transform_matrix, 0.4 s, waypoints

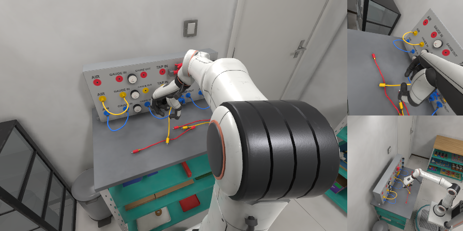R 562 -83 116, -1 -10 -99, 79 61 -7, 11, tips 24 43 155, 25 90 157, 8 62 105, -14 57 94, -31 55 85. Base. Head -23 38. Camera 20 122 586, 72 -31 -62, -40 -92 0
matrix: -0.610 0.792 -0.009 0.562 0.789 0.607 -0.101 -0.083 -0.074 -0.068 -0.995 0.116; gripper: 0.011; thumb: 0.024 0.043 0.155; index: 0.025 0.090 0.157; middle: 0.008 0.062 0.105; ring: -0.014 0.057 0.094; little: -0.031 0.055 0.085
base: 0.000 0.000 0.000
head: -0.409 0.672

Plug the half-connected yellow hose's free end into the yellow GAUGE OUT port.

matrix: -0.895 0.445 -0.044 0.520 0.444 0.896 0.021 -0.093 0.049 -0.001 -0.999 0.046; thumb: 0.025 0.044 0.155; index: 0.025 0.089 0.156; little: -0.030 0.055 0.084
